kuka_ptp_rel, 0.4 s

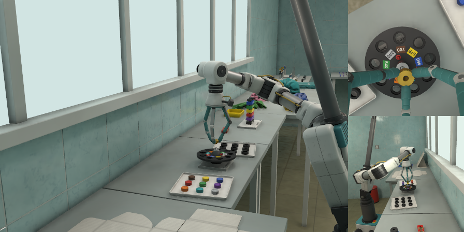R joints 126 35 -82 96 -74 106 -158, 554 -81 930, 1 0 -100, 74 67 1, 21, tips 0 -18 198, 14 9 198, -14 8 198. Torso joints 129. Base. Camera -80 1295 1361, 51 -84 -21, -86 -51 -2

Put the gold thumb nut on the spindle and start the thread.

PTP_REL {A1 -0.23, A2 0.48, A3 0.06, A4 0.65, A5 -0.11, A6 -0.10, A7 0.12}
GRIP(6.5)
